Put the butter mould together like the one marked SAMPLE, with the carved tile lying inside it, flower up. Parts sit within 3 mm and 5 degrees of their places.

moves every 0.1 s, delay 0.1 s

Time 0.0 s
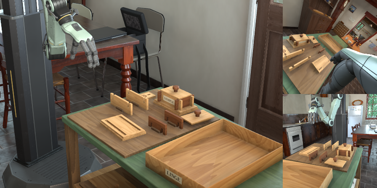C523 R438658713500600500579500439115t519487648i527625649m505626650r484626645e396667779

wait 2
Ri501500500m501500500r500488501
Ri502500500m502500500r500451492
Ri503500500m502500500r502430465
Rm502500500r503440438
Rr504472445
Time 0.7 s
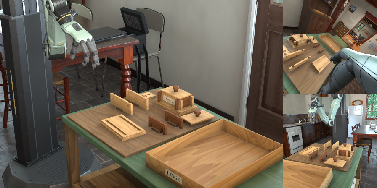C523 R438658713500600500579500439115t519487648i530625649m507626650r484563624e396667779

hold
Rr500500491
hold
B505500500
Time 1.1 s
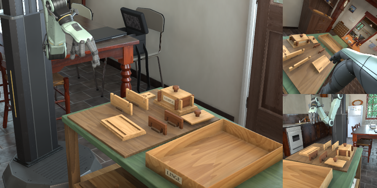C523 R438658713500600500579500439115t519487647i530625649m508626650r487548581e396667779

B516500500
B530500500
B540500500
B543500499
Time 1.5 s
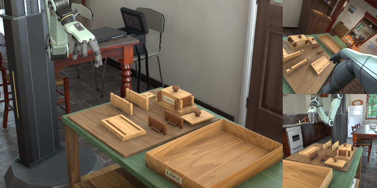C523 R445657708500600500579499439115t519487647i530625649m508626650r487548580e405668772

B540500499
B530500500
B516500500
hold
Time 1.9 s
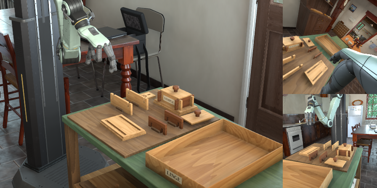C523 R458658698500600500579500439115t519487647i530625649m508626650r487548580e416667764

hold
hold
hold
hold
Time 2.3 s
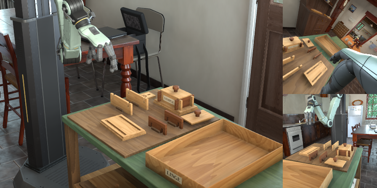C523 R457658698500600500579500439115t519487647i530625649m508626650r487548580e416667764

hold
hold
R500500501i500499500
R503503504499497500500t500504501i500494501m500496500
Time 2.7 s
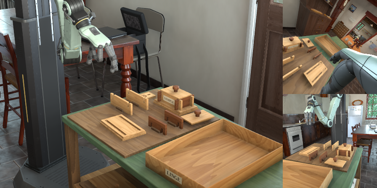C523 R458658698500600500579500439115t519487647i530625649m508626650r487548580e416668764

R507508508498493500500t500507501i500491501m500493500
R510512514497489499500t500510501i500489500m500490500
R513516519496486499500t500510500i500489500m500489500
R516521523495482499500t500510500i500490500m500489500
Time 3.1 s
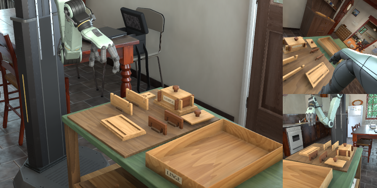C523 R461662702501600496586497450100t520496649i530613650m508617650r487548580e415671771

R520524526495479499500t500510500i500490500m500489500
R522527529494477499500t500511500i500489500m500489500
R523529531493475499500t500511500i500489500m500489500
R523530533493474498500t500511500i501489500m500489500
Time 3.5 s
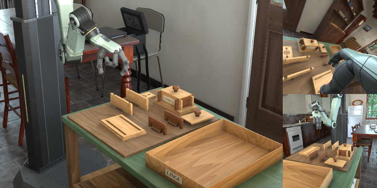C523 R470673714504599488598494481073t520509649i530600650m508603650r487548580e413675783

R523530533494474498500t500510500i500489500m500489500
R523530532494474499500t500510500i500489500m500489500
R523531531494474499500t500509500i500489500m500489500
R523531531493474498500t500509500i500494500m500489500
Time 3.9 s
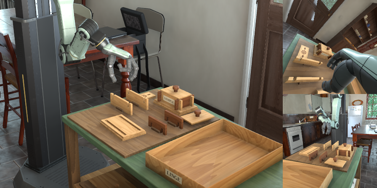C523 R481687728512597481597492522047t520521649i530586650m508589650r487548580e412677793

R522531531494475498500t500510500i500495500m500495500
R518526525495480499500t500505500m500495500
R514520518496484499500t500505499i500494499m500496499r500500499
R510514512498489499500t499500500i500499500m500499500
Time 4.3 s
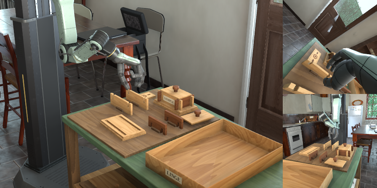C523 R490699740521595477584495554030t520531649i531579650m508580650r487548580e411678798

R506510508499493499500t499500500m501500500
R503506505t500507498i500498499m500497499r500500499
R501503503500499500500t500501500i500501500m500499500r500500501
R500502501500499500500t500501500r500500501
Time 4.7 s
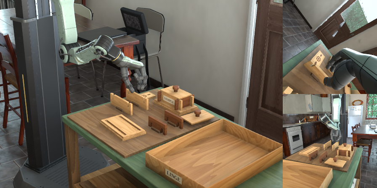C523 R493703744524594478578495562023t519535648i531577649m508577649r487548579e411678799

Rt500498501m500502501
hold
hold
R501506500t500503500i500497500m500496500
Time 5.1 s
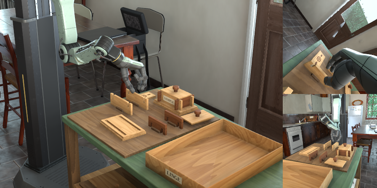C523 R493703744524594478578495563026t519533648i531579650m508579650r487548580e411678799

R502512500t500505500i500495500m500495500
R501515501i500495500m500494500
R500516500t500504500i500495500m500495500
R500515500t500504500i500495500m500495500
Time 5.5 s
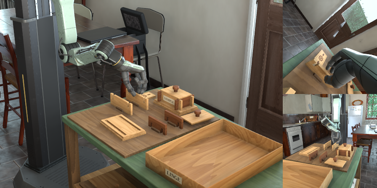C523 R494710744524595478578495563015t519538648i531573650m508572650r487548580e410678800

R500511500i500495500m500494500
R500507500t500504500i500494500m500494500
R500504500t500504500i500494500m500494500
R500502500t500499500i500494500m500500499
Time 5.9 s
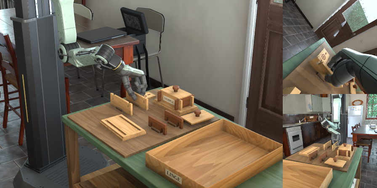C523 R494713744524594478578495563007t519541649i531567651m508567651r487548580e409678801

Rt501506498i499497499m500497498r500500499
Rt502516495i498494497m499493496r500500497
R500501500t503526491i498490495m499489495r500500496
R500501500t503526490i498489495m499488494r500500496
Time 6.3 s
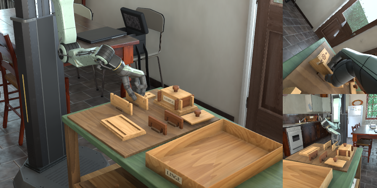C523 R494714744524594478578495563005t519542648i531566650m508566650r487548577e409678801

R500500500i498488495m499487494r500500496
R500493500i497488495r500500497
R500485499t503524491r500500497
R500476497r500501497
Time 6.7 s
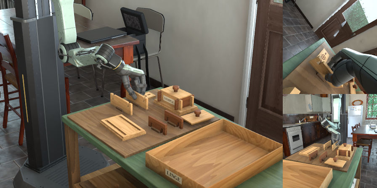C523 R494711744524594478578495563004t519543648i531566650m508566650r487548573e410678800

R499469491
R497468477500501499500r500501497
R496473464500502498500
R495481452500502497500r500501498
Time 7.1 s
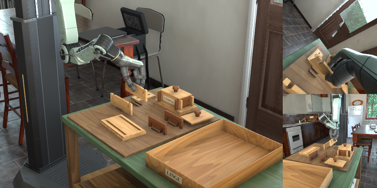C523 R492697734525594477579494562004t519543648i531566650m508566650r487549570e414677792

R494489444500502497500
R494496442500502497500r500502499
R494501442500502497500
R493506442499502497500
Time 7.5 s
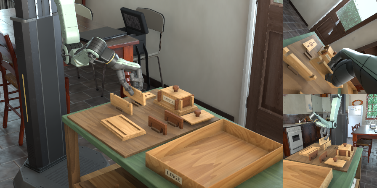C523 R490695709530593477580489559004t519543648i531566650m508566650r487551568e418671774

R493509444499502498500
R495512455499502498500
R496513468
R498512480499501499500
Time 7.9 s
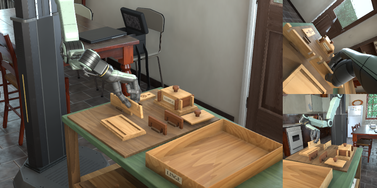C523 R488700688532592477580486558004t519543648i531566650m508566650r487552568e420665760

R499509489
R499507496
R500504499
hold
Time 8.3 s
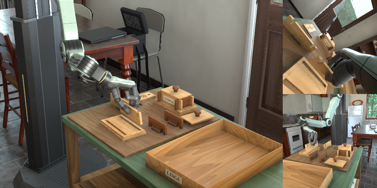C523 R487703685533591476581486557004t519543648i531566650m508566650r487552568e420664758

R501501500
hold
R500500500
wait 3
R500504501498499501500
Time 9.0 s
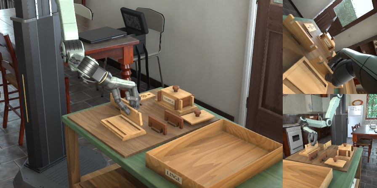C523 R487704685533591476581486557004t519543648i531566650m508566650r487552568e420664758

R500508501497498501500
R500509501
R500508500
R499506500
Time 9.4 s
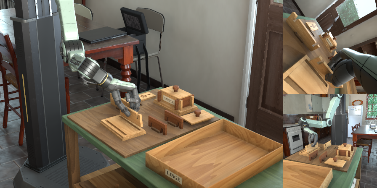C523 R487707685532591474580489559004t519543648i531566650m508566650r487552568e420664759

R498504501
R497502502
R497501502
R497501503499500501500
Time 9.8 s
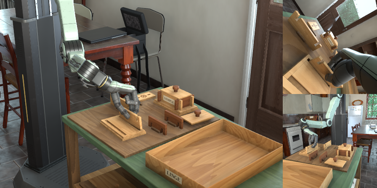C523 R486709686532591474580489559004t519543648i531566650m508566650r487552568e419665760

R497501504499500502500
R499502504498500503500
R501502503497500505500
R501502503498500505500
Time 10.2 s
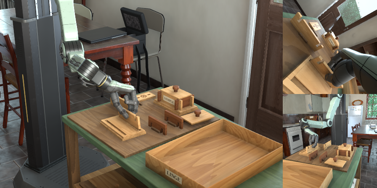C523 R486709687529591472580493559004t519543648i531566650m508566650r487552568e420666762

R501502503499500504500
R501502501501500503500
R501502499502500502500
R501503498503500502500
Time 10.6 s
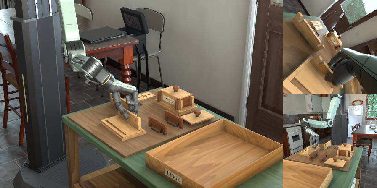C523 R486710688524593471580498559004t519543648i531566650m508566650r487552568e421665762

R502503498
R501502499501500501500
hold
hold
